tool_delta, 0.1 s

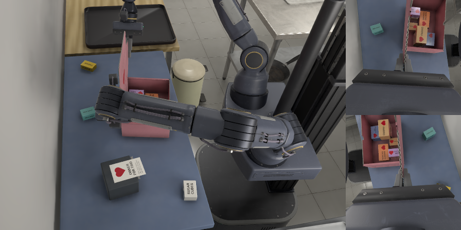R -119 776 1008, 1 86 -51, -100 0 -1, 2. L -115 776 677, -1 86 52, 100 0 2, 2. Base. Camera 926, 5 74 67, 100 -7 0

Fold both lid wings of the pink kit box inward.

R500499501499500502498 L500501500501500498498
